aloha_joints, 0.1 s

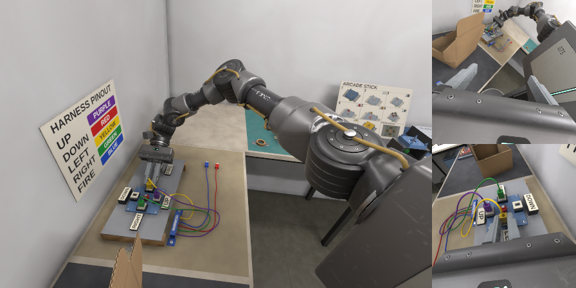R joints 70 97 -111 75 -21 66 -145, 331 -623 899, 45 72 -53, 85 -52 1, 15. L joints 75 46 -42 135 -55 30 -65, 342 82 1181, -23 -87 -44, -95 10 30, 110. Torso joints 728. Base. Camera 390 -134 1418, -42 -69 -60, -89 45 10
[1.309, 0.806, -0.739, 2.358, -0.965, 0.527, -1.139, 1.00, 1.230, 1.687, -1.936, 1.314, -0.358, 1.155, -2.524, 0.13, 0.728, 0.000, 0.000, 0.000]

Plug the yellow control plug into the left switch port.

[1.318, 0.794, -0.744, 2.349, -0.971, 0.524, -1.136, 1.00, 1.215, 1.676, -1.927, 1.311, -0.381, 1.135, -2.536, 0.00, 0.727, 0.000, 0.000, 0.000]
